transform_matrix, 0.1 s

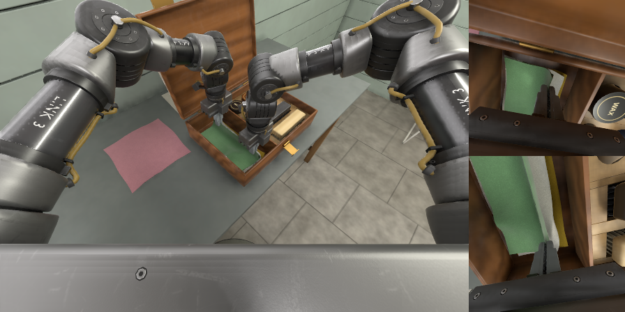R 485 -68 59, 0 0 -100, 69 -72 0, 2. L 621 63 59, 0 0 -100, 70 -72 0, 2. Base. Head 0 57. Camera 120 0 583, 54 0 -84, 0 -100 0
right matrix: 0.722 0.692 0.000 0.485 0.692 -0.722 0.002 -0.068 0.001 -0.002 -1.000 0.059; gripper: 0.002
left matrix: 0.717 0.697 -0.004 0.621 0.697 -0.717 0.002 0.063 -0.001 -0.004 -1.000 0.059; gripper: 0.002
base: 0.000 0.000 0.000
head: 0.001 0.999

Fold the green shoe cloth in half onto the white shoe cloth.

right matrix: 0.722 0.692 0.001 0.492 0.692 -0.722 0.002 -0.075 0.002 0.000 -1.000 0.052; gripper: 0.000
left matrix: 0.721 0.693 0.002 0.629 0.693 -0.721 0.002 0.057 0.003 0.000 -1.000 0.052; gripper: 0.001
base: 0.000 0.000 -0.001
